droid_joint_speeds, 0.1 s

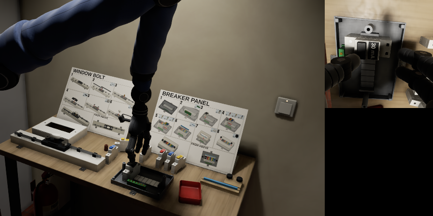R joints 29 129 -74 134 -41 1 130, 205 -692 106, 1 0 -100, 88 -48 1, 55, tips 0 -40 176, 15 38 178, -15 38 178. Torso joints 757. Base. Camera -967 -581 829, 90 -15 -40, -12 -99 9

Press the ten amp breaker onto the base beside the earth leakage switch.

[-0.12, -0.18, 0.30, -0.48, -0.14, 0.30, -0.41, 0.64, 0.000, 0.000, 0.000, 0.000, 0.000, 0.000, 0.000, 0.000, 0.000, 0.001, 0.000, 0.000, 0.00]
